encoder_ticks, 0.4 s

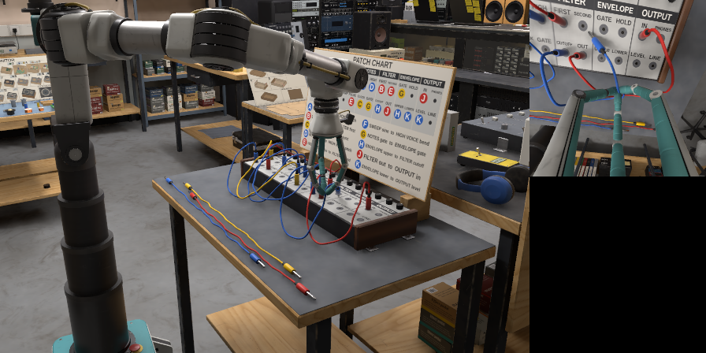R joints 94 54 -112 77 -84 72 -54, 577 -346 126, 0 0 -100, -25 -97 0, 0, tips 0 -3 200, 6 5 201, -6 4 201. Torso joints 452. Base. Camera -19 -1448 607, 34 88 -34, 93 -37 -2
3119,2667,773,2929,1096,2865,1435,0,0,-3,200,6,5,201,-6,4,201,452,0,0,2048

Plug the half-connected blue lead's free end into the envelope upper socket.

3166,2651,797,2923,1111,2934,1443,15,0,12,194,-12,-7,192,13,-8,193,452,0,0,2048
